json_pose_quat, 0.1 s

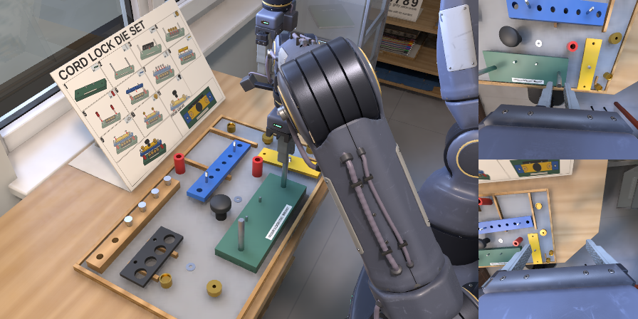R 522 -307 212, 0 0 -100, 0 -100 0, 110. L 393 -100 130, 0 0 -100, -1 -100 0, 22. Base. Camera 147 561 740, 35 -65 -67, -88 -47 0
{"right": {"position": [0.522, -0.307, 0.212], "rotation": [0.000, -1.000, 0.000, 0.001], "gripper": 0.110}, "left": {"position": [0.393, -0.100, 0.130], "rotation": [0.002, -1.000, 0.006, -0.001], "gripper": 0.022}, "base": [0.000, 0.000, 0.000]}

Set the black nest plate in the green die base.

{"right": {"position": [0.522, -0.307, 0.211]}, "left": {"position": [0.401, -0.084, 0.139], "rotation": [0.003, -0.999, -0.038, 0.000], "gripper": 0.061}}
